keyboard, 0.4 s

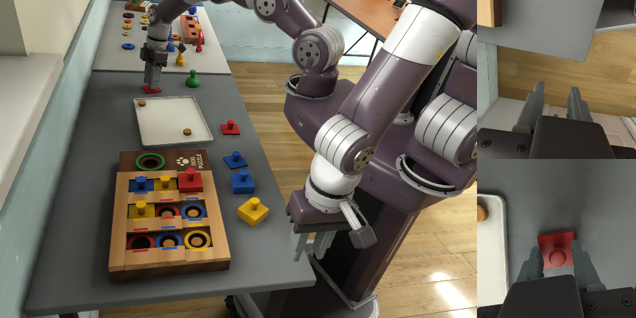R -235 573 1153, -14 99 -10, -55 1 83, 40. L 176 482 401, 0 100 0, 98 0 20, 33. Base. Camera 603, 7 60 80, 99 -12 0

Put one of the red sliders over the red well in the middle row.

R> x30
